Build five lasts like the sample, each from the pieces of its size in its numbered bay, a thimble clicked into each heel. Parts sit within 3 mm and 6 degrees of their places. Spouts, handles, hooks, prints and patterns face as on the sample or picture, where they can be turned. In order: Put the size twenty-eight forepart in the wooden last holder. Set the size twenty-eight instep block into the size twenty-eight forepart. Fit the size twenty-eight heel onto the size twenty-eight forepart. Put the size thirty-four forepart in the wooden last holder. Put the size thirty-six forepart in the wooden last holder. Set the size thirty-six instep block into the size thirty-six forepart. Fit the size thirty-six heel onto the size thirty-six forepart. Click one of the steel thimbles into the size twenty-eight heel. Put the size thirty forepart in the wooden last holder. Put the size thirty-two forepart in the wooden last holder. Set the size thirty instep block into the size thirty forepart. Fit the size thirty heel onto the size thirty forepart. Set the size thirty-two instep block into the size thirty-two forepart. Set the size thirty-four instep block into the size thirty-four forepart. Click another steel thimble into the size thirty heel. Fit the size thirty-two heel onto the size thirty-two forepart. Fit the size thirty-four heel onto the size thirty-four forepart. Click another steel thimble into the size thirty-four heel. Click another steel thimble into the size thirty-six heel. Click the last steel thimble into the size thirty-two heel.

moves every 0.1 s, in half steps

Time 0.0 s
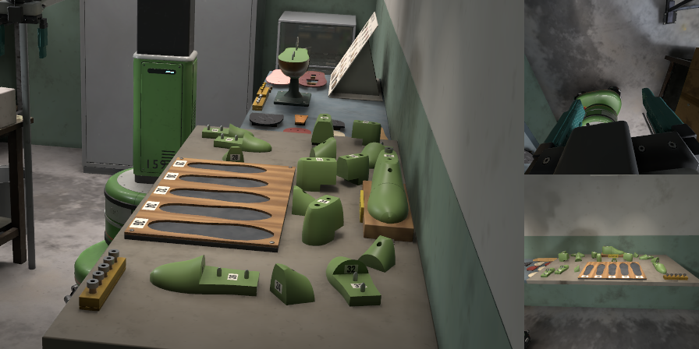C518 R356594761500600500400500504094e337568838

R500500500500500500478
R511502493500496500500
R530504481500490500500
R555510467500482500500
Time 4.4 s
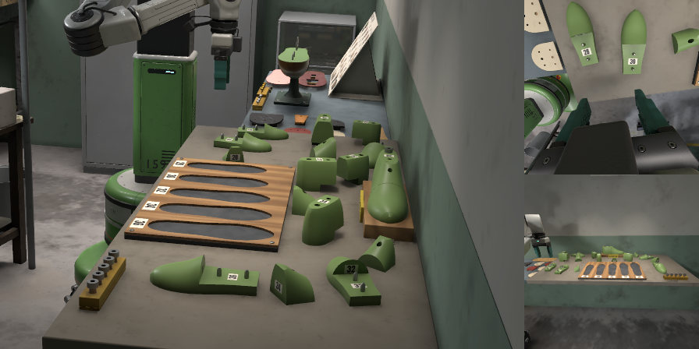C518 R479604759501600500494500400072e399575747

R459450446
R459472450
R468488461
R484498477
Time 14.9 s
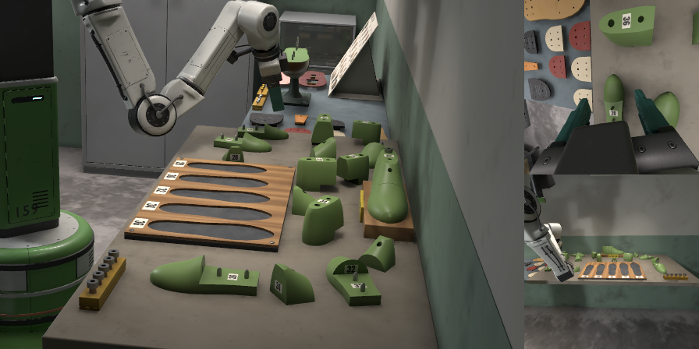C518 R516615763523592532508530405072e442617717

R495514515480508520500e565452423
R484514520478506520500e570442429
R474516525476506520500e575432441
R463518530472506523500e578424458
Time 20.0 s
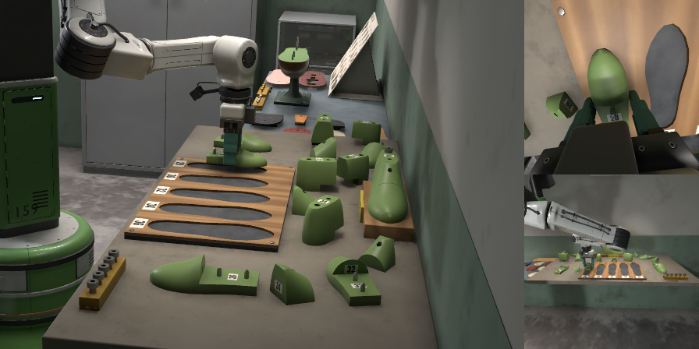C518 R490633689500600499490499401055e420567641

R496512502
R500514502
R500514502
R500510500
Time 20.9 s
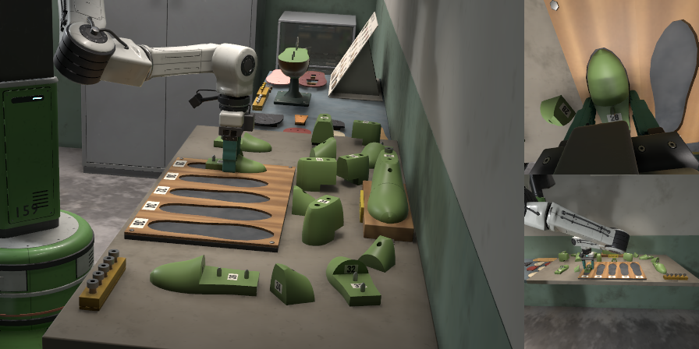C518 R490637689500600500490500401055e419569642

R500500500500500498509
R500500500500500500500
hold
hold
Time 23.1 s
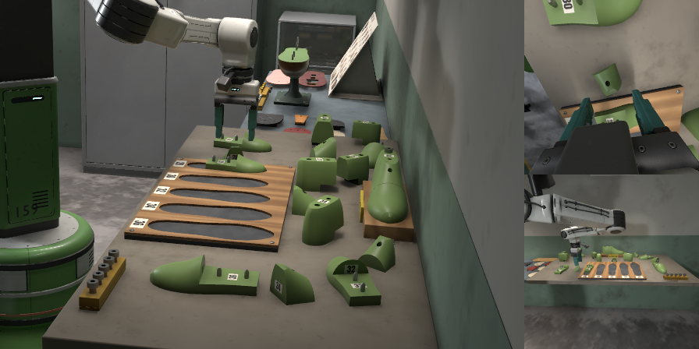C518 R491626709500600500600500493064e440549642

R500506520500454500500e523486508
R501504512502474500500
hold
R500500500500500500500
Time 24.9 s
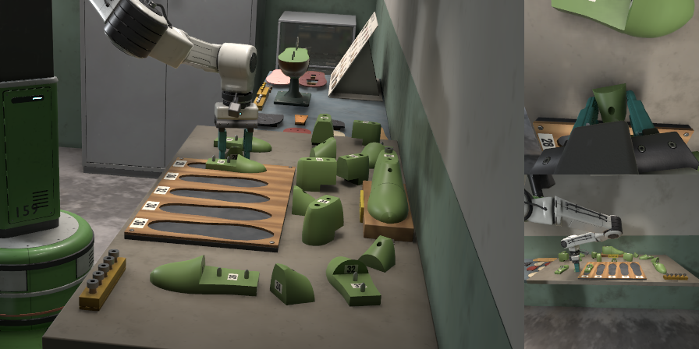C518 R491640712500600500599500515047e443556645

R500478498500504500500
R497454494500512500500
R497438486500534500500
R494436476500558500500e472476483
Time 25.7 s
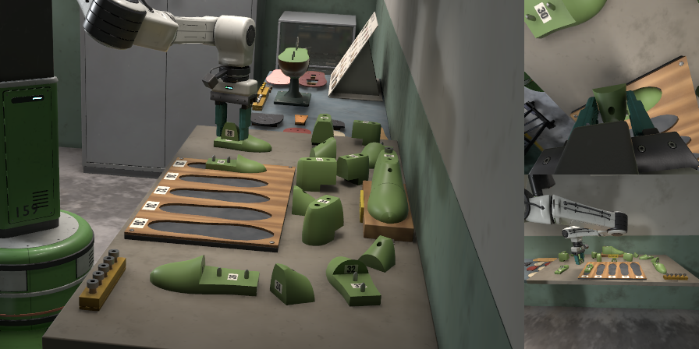C518 R489623704500600500587500451047e433552640

R493490469500576500500e465514493
R493492469500576500500e467514495
R493496469500576500500e466522497
R493500469500576500500e464524497
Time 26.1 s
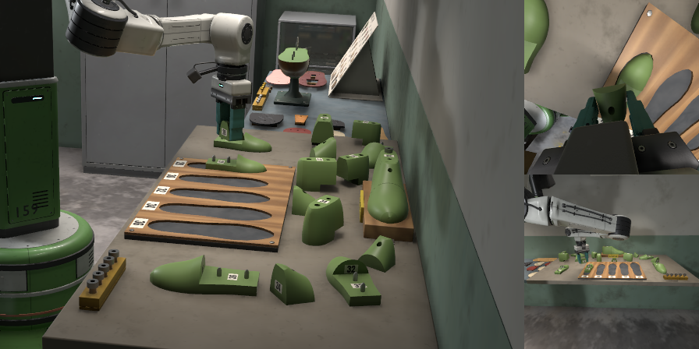C518 R488622697500600500547500412047e425556639

R493504471500574500500
R493508471500570500500
R494518476500558500500
R496526482500542500500
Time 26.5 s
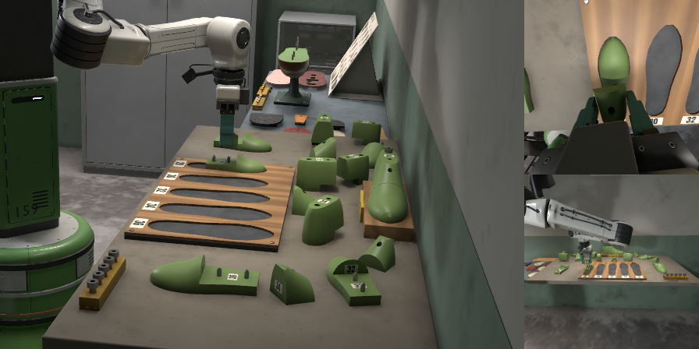C518 R486624691500600500499500400047e417562639

R497518492500522500500
R498506498
hold
hold
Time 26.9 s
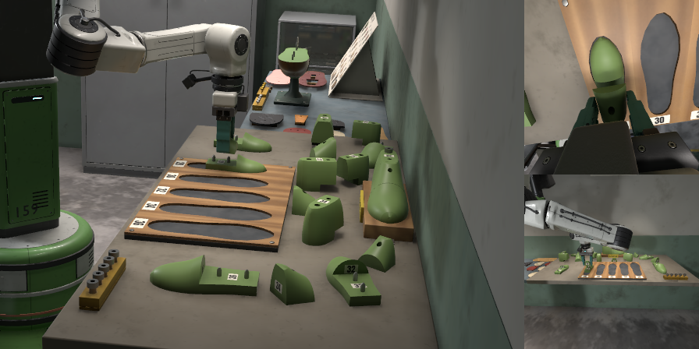C518 R486627690500600500489500401047e416565640

R502510500
R504520500
R504524500
R502522500
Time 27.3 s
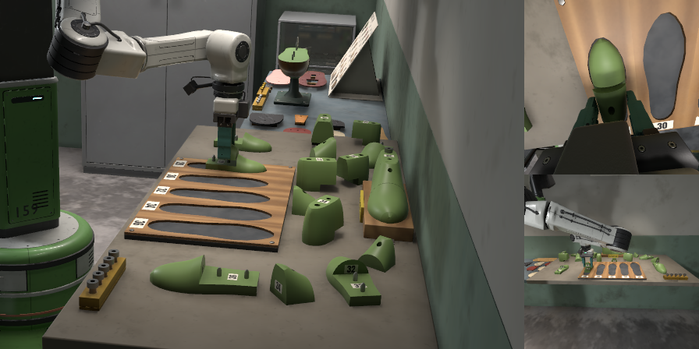C518 R487631690500600500489500401047e416567640

R502520500
R500520500e502504502
hold
R500506502
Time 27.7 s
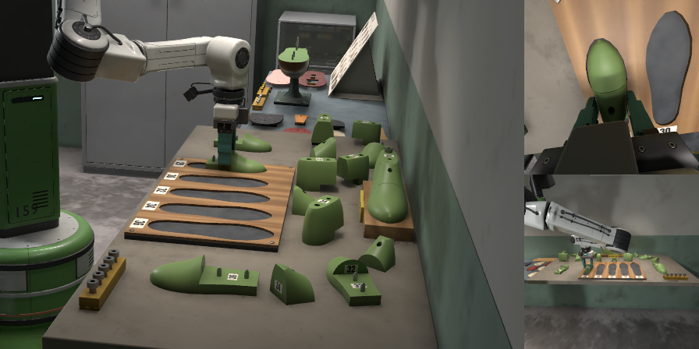C518 R487633690501600500489500401047e416568641

hold
hold
R500502500500500500510
R500500500500500500509
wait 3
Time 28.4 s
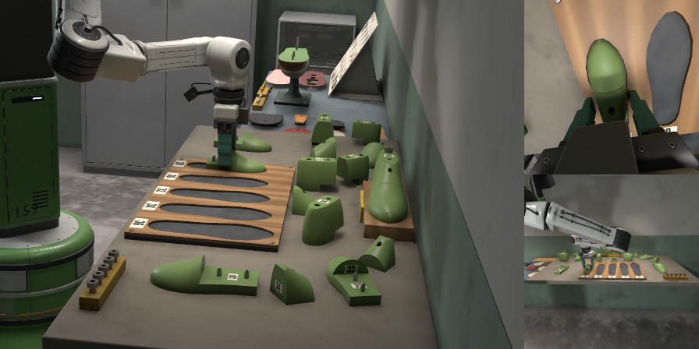C518 R487634690501600500489500401056e416568641

hold
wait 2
R500476502
R505450506
R517426514
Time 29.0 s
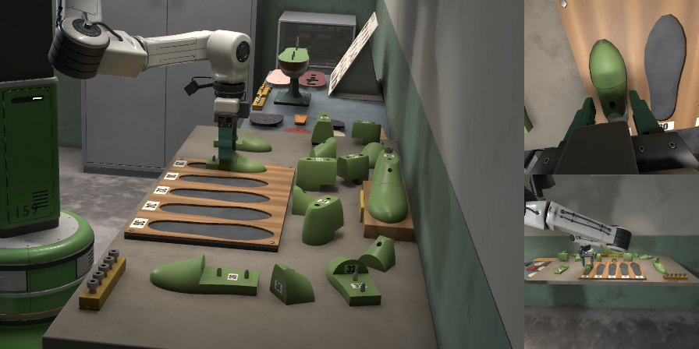C518 R487629690501600500489500401056e417566640

R531414525500502500500
R550418543500502498500e575462505
R568436556500504496500e594466517
R581458565500504496500
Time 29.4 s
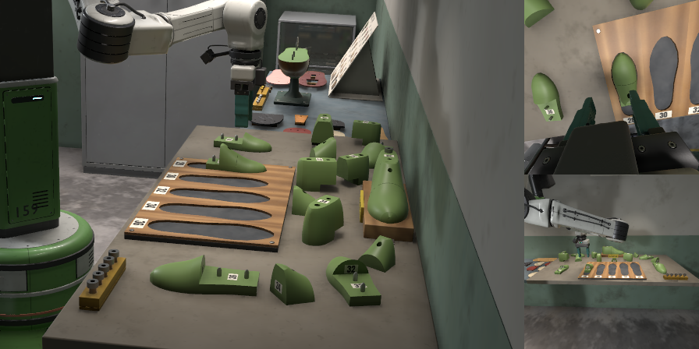C518 R498612699502600500487500401056e432558641

R585476568500504496500
R587490572500504496500
R588500574500504496500e596498555
R588506574499504494500e588498560
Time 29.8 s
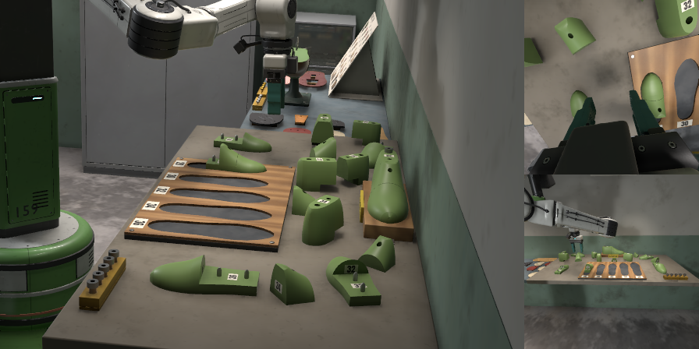C518 R516609714505600499484500401056e454557652

R587508572499504494500e581502565
R587508572501504494500e577502571
R587510572501504494500e574500575
R589508572499504494500e570494580
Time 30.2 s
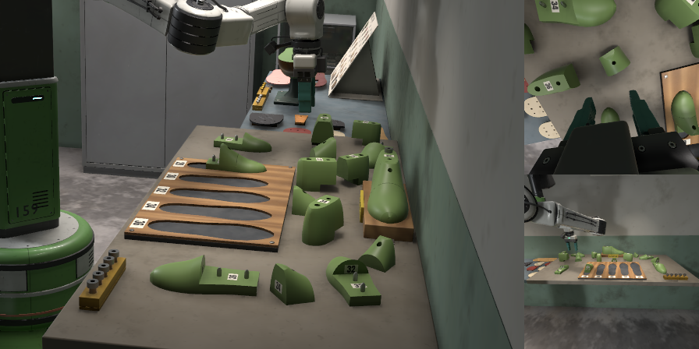C518 R535611730508600499481501402056e471557668

R589508572499504494500e564490582
R589508572499504494500
R587510570499504494500
R587514570501504494500
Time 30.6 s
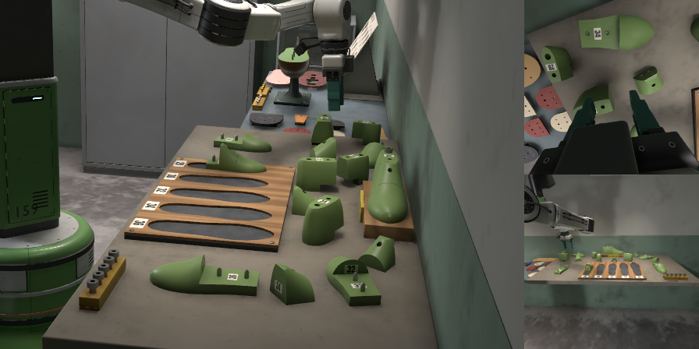C518 R553613746511599498478501402056e484555687

R589516570501504494500e544490606
R587520568499504494500e539486617
R583522564499504494500e530490624
R565530550499504494500e517500609
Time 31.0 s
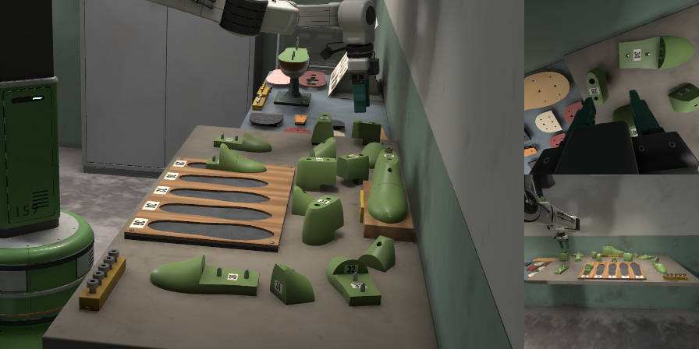C518 R571617761513599499475502403056e493553713

R545532532
R523522514
hold
hold
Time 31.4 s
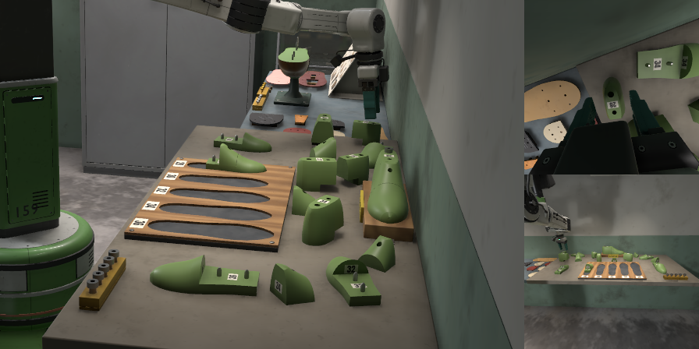C518 R577622766515599498474502403056e493554725

hold
R502524500500500498500
R504550500
R502558502
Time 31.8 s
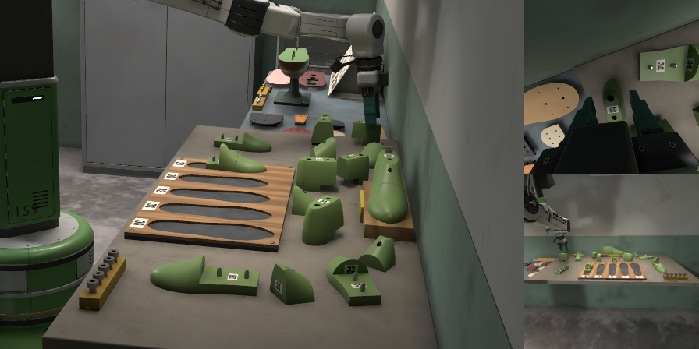C518 R578627766516599498474503403056e493557727

R500546500500500500460
R500528500500500500460
R502516500500500498460
hold
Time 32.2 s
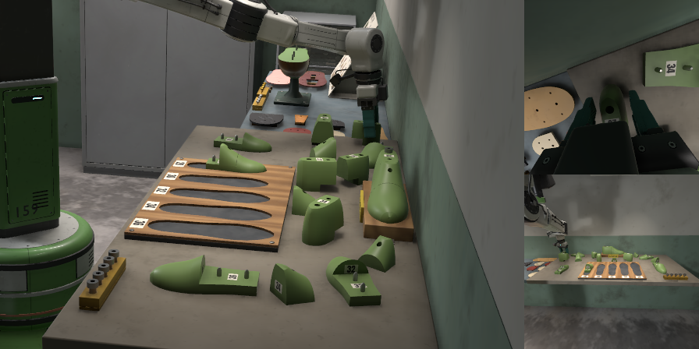C518 R578634766516599498474503403050e492560731

R498500500500500500460
R500498500500500500460
R500498500
hold
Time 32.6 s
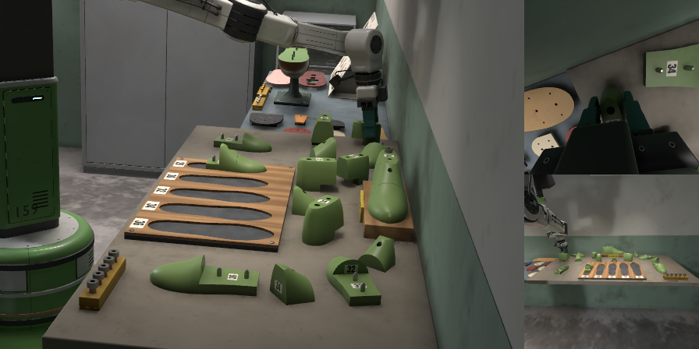C518 R578634766516599498474503403040e492560731

hold
hold
hold
R500480500
R500458500
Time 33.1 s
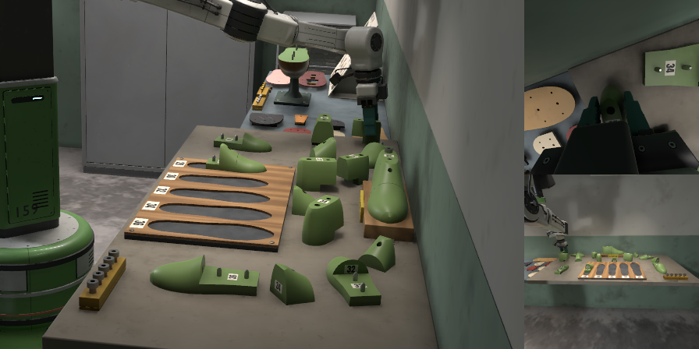C518 R578632766516599498474503403040e492560730

R500434498e509468469
R498424500e513458471
R498428500
R498446500
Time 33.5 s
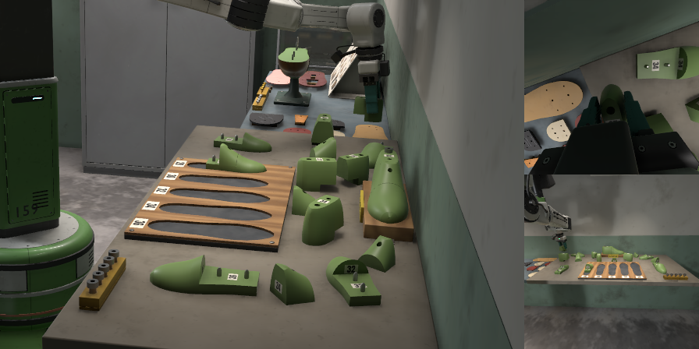C518 R578617766516599498474503403040e494552724

R500470500
hold
R500498500
hold
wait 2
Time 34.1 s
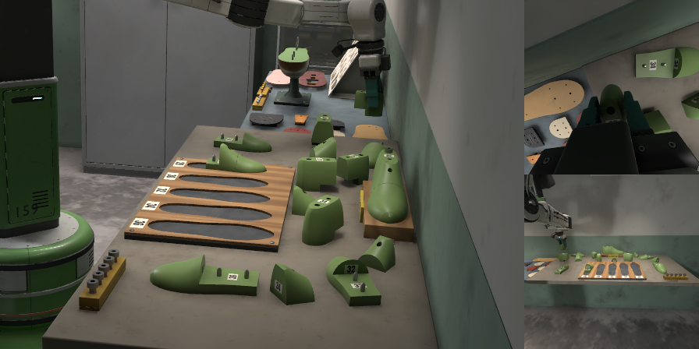C518 R578615766516599498474503403040e494551723

B497497500
B489490501
B481484501
B479482501
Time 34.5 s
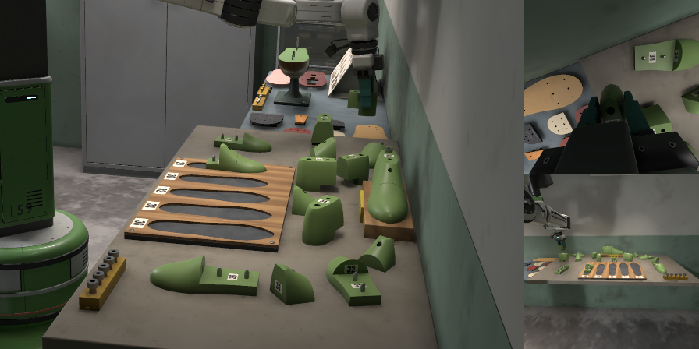C518 R572615767516599498474503403040e488551725

B485487501
hold
hold
hold
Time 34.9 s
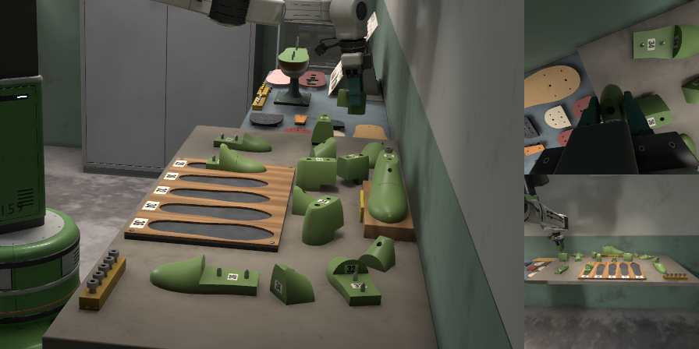C518 R567615768516599498474503403040e484551726

hold
hold
hold
R485484489498488502500
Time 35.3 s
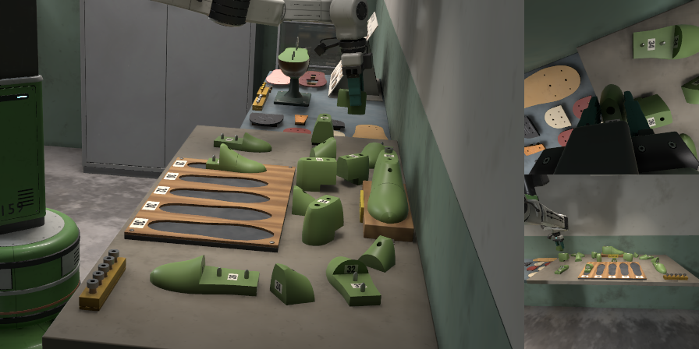C518 R567615768516599498475502403040e484551726

R470472477496472502500
R448470459492450505500
R431480446491434509500e482492395
R422486439491426511500e476490394
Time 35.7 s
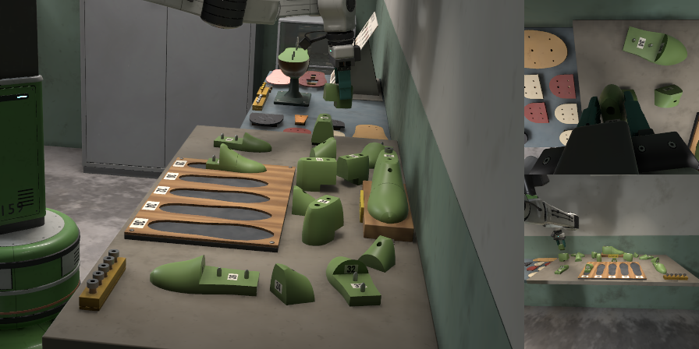C518 R555609759513599498514497401040e482550708

R418490438491422511500e470492398
R416494438493422511500e465492403
R417496436493422511500
R417498436495422511500
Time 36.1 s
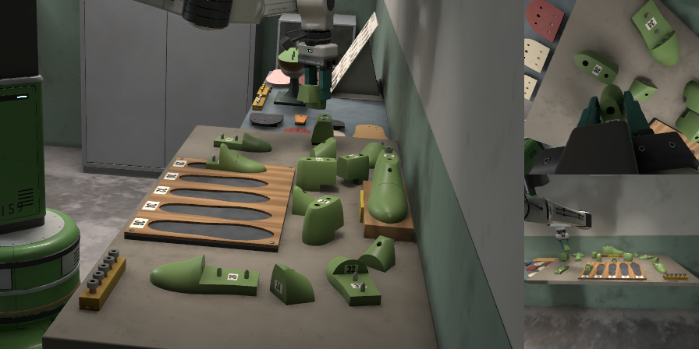C518 R538608745508600499566494425040e474548687

R418498438495420511500
R418498438497420510500e453488426
R418498438497420510500e451482430
R417498436499422510500e445482431
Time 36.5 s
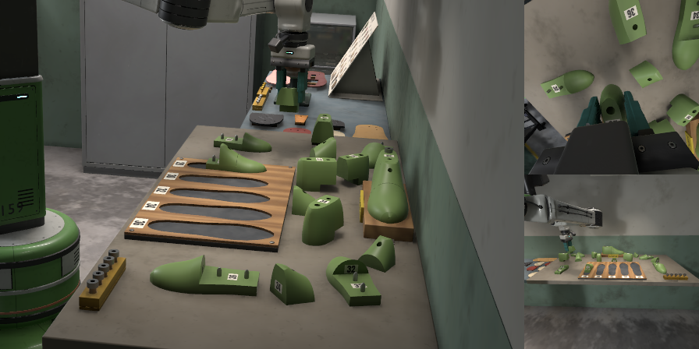C518 R521608732502600499597498474040e464546670

R416498438501422510500e442488435
R418498438501422510500e440486439
R418500438501420510500e434486440
R420498437503422510500e430484442
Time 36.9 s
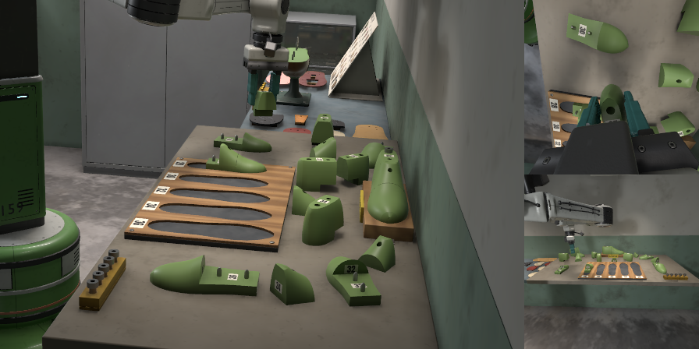C518 R503607718496600499595505532040e450543656

R420498437505422510500e427486447
R420502437507422509500e423488451
R418506438507422509500e421486455
R420514437507422509500
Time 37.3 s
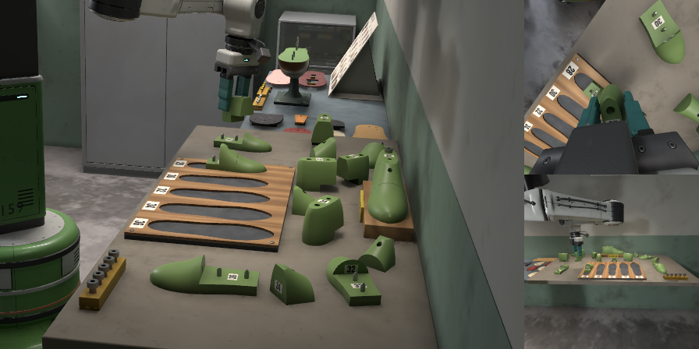C518 R486608704490599499561507579040e434540645

R420524437509422509500
R426542443509428507500
R435560450509438507500
R457564468507458505500
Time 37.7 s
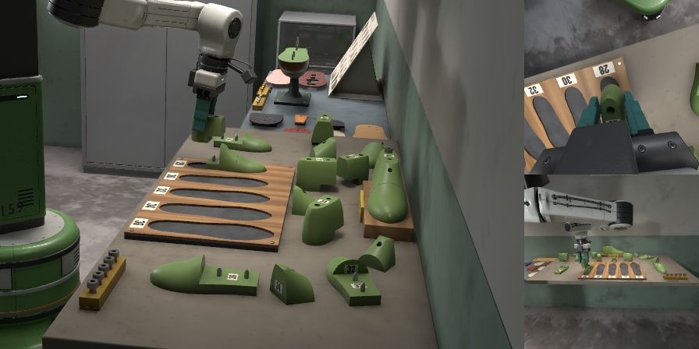C518 R471619693484599499517503599040e417543639

R478558482502478502500e480522498
R491534495500492500500
R498510498
R500500500
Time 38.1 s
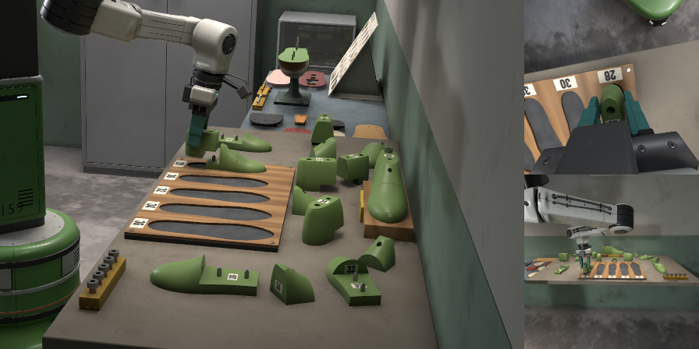C518 R469625691484599499511503599040e414546639

R500498500500500500500
R502500502
R506508501
R510518499
R510522499
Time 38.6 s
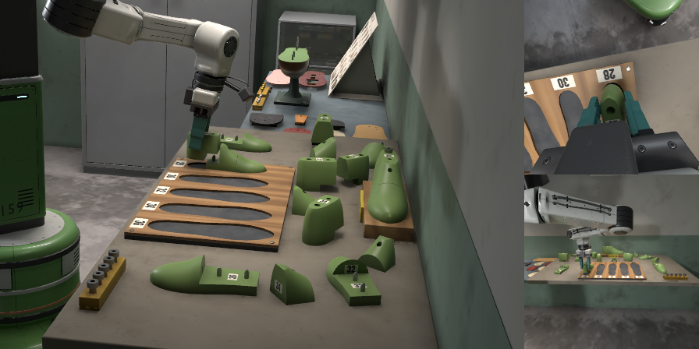C518 R470627691484599499511503599040e415548639

R506522499
R500522500
R500522500
R500516500
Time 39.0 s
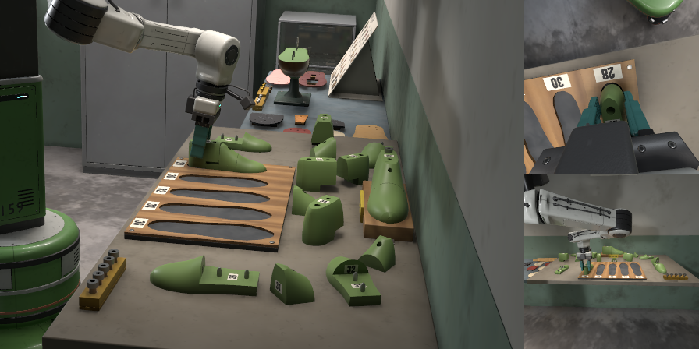C518 R471632691484599499511503599040e416551640

hold
hold
R500502500500500500510
R500500500500500500509
hold
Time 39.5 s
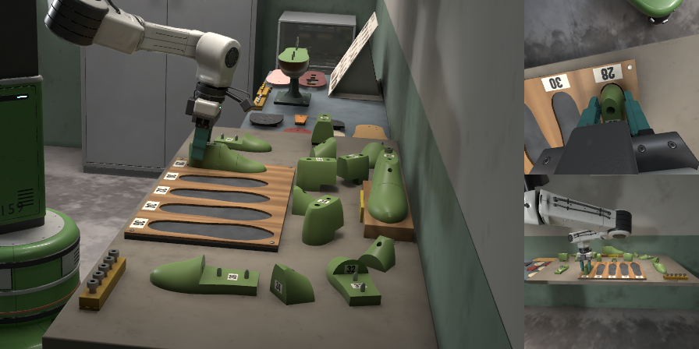C518 R471632691484599499511503599044e416551640

hold
hold
hold
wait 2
R498486500
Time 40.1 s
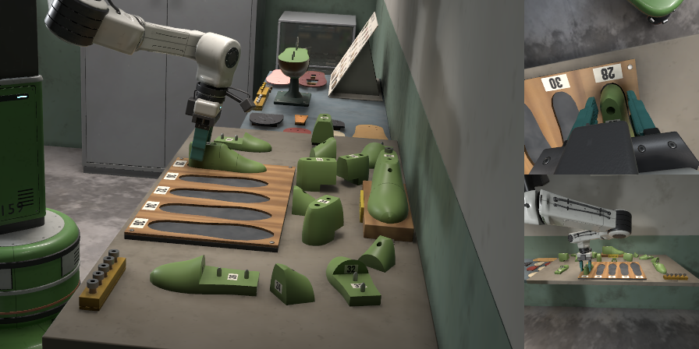C518 R471632691484599499511503599049e416551640

R498470500
R500454500
R502444500
R500448500
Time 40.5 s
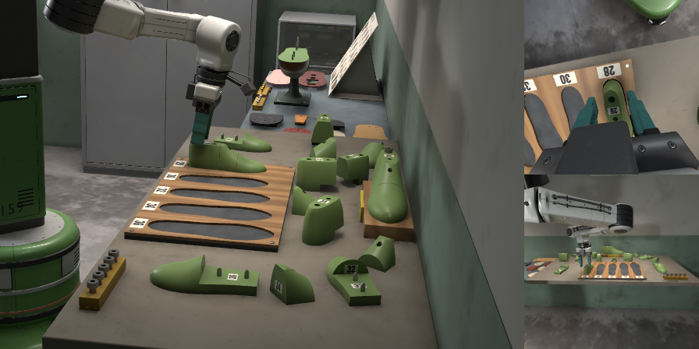C518 R471622691484599499511503599049e416546639

R500460500
R498478500
hold
R500498500
hold
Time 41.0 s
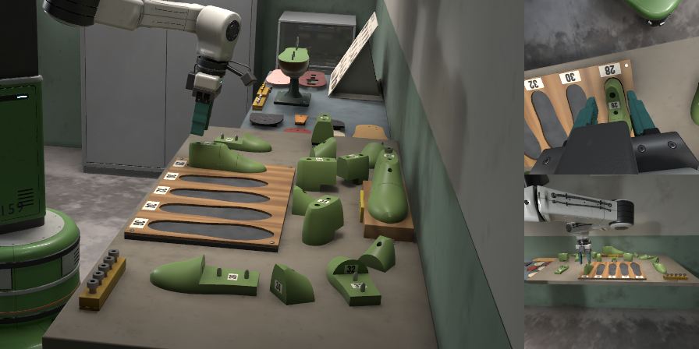C518 R471618691484599499511503599049e415542638

hold
hold
B501500500
B505499500
B510498500
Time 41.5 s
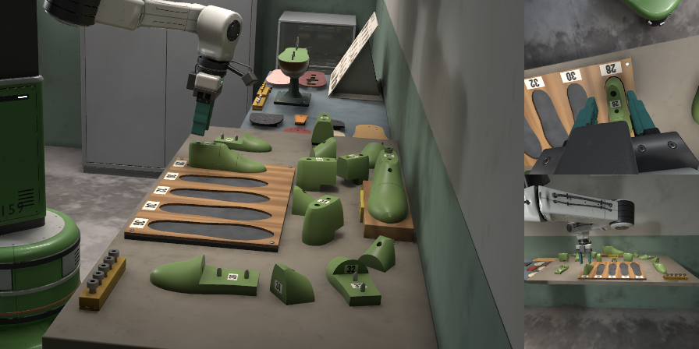C518 R472618690484599499511503599049e416542638

B515496500
B519495500
B523495500
B527494500
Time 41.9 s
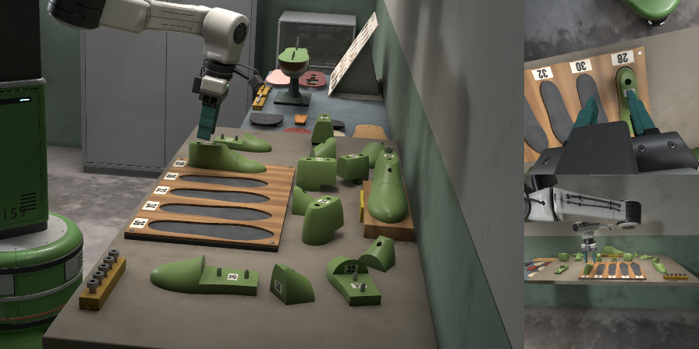C518 R476618682484599499511503599049e419542630

B531493500
B534493500
B536492499
B537492499
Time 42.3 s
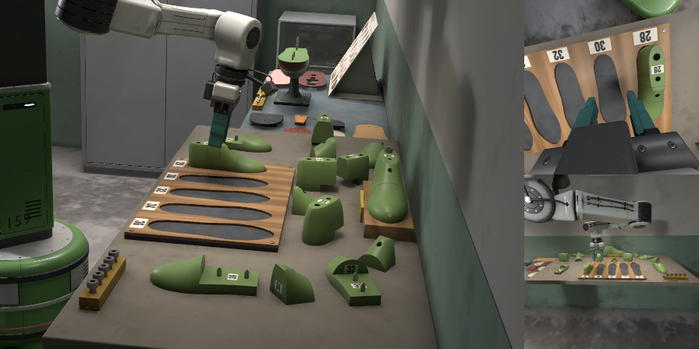C518 R483618667484599499511503599049e426542617

B538491500
B538491500
B537492500
B535492500
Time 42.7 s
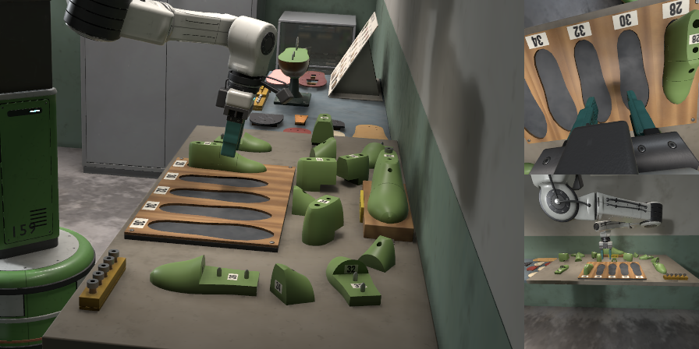C518 R490618652484599499511503599049e433542601

B533493500
B531493500
B527494500
B523495500
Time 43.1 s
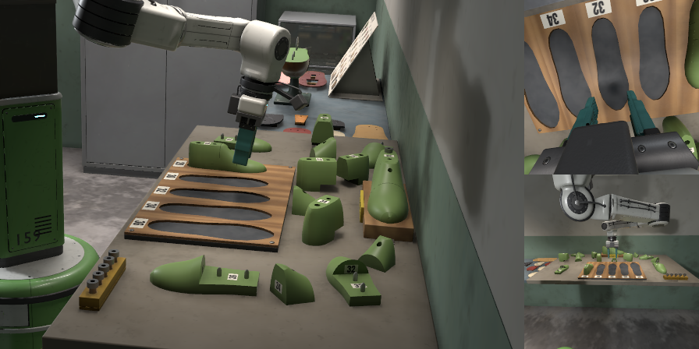C518 R496618640484599499511503599049e440542589

B519496500
B514497500
B509498499
B504499500
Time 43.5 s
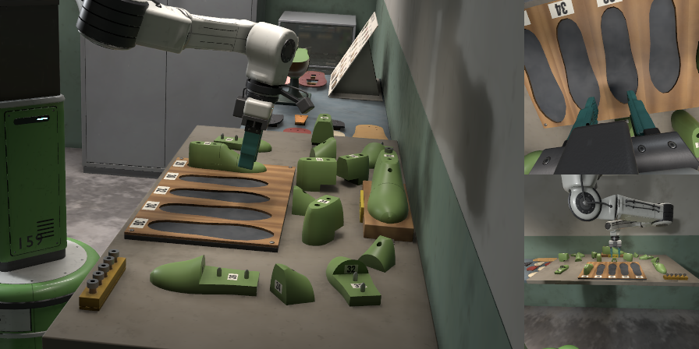C518 R499618635484599499511503599049e442542583

hold
hold
hold
R511500515498508500535
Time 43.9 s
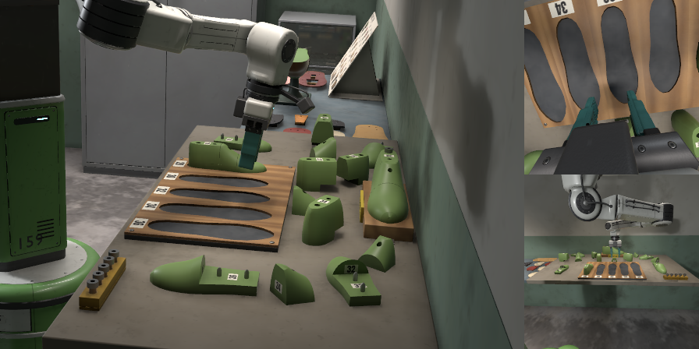C518 R499618635484599499512503599049e443542583

R525498532498516498500
R539498548496526496500
R548500560496532496500
R555502567496536496500
